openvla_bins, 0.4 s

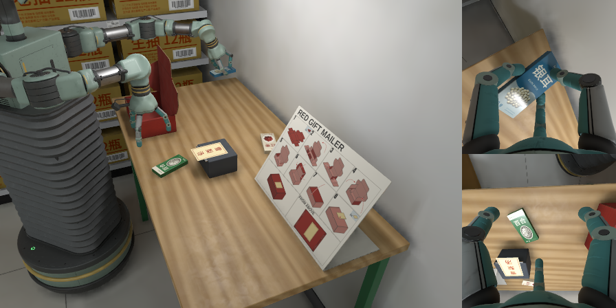R -297 -79 1302, 0 83 56, 16 -56 81, 136, tips 0 -76 147, 66 38 147, -65 38 147. L -30 -440 1895, 38 61 69, 79 -61 10, 52, tips 0 29 145, 33 -15 146, -33 -14 146. Base. Camera 828, 0 -82 -58

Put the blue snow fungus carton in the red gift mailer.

128 128 128 128 128 128 245 128 128 128 128 128 128 128 128 128 128 128 128 128 128 128 66 128 128 128 128 128 128 128 128 128 129 122 130
